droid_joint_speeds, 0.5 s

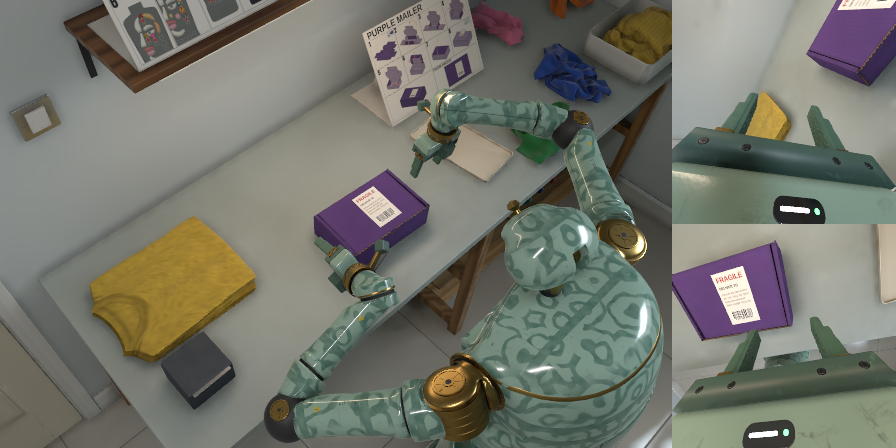R joints 107 44 -84 92 127 -111 88, 572 -223 203, 14 8 -99, -4 -100 -8, 70. L joints 73 47 -66 139 49 -100 30, 533 140 210, 88 -18 -44, -47 -25 -84, 70. Torso joints 252. Base. Camera -83 686 1422, 44 -41 -80, -68 -74 0

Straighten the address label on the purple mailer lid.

[0.00, 0.00, 0.00, 0.00, 0.00, 0.00, 0.00, 0.36, 0.00, 0.02, 0.01, 0.01, 0.02, 0.01, -0.01, 0.36, 0.000, 0.000, 0.000, 0.000]
